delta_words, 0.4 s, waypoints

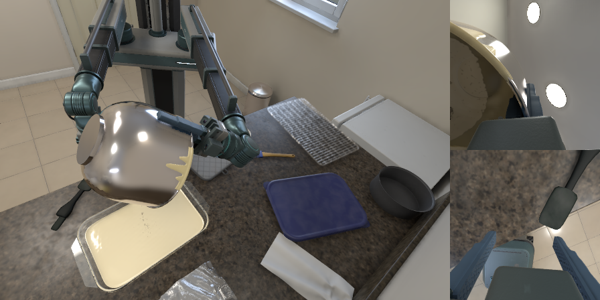R -332 679 515, 0 100 0, -100 0 -7, 80. L -78 301 329, -76 -59 -27, 55 -81 20, 3. Camera 767, 10 74 66, 99 -13 0

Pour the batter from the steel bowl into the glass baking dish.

R right 0 tipaway 0 L right 4 up 7 away 2 tipnear 1 tipleft 2 close 3
